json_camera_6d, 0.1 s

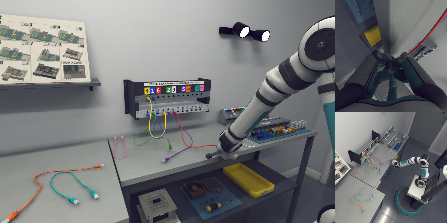R 301 209 881, 25 40 88, 55 -81 21, 14, tips 0 4 135, -14 5 115, 8 18 142, -6 20 141, 21 8 89. Base. Camera 1308, 2 -96 -27
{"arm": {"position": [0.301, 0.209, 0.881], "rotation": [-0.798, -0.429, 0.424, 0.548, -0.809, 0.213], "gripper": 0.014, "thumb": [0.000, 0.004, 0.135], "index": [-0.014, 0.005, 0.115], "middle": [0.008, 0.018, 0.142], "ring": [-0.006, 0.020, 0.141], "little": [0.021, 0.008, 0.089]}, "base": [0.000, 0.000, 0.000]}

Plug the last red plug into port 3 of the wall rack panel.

{"arm": {"position": [0.299, 0.199, 0.881], "rotation": [-0.821, -0.386, 0.420, 0.526, -0.798, 0.296], "gripper": 0.000, "thumb": [0.000, 0.018, 0.121], "index": [-0.018, 0.006, 0.108], "middle": [0.005, 0.004, 0.135], "ring": [-0.003, 0.005, 0.133], "little": [0.020, 0.007, 0.093]}, "base": [0.000, 0.000, 0.000]}
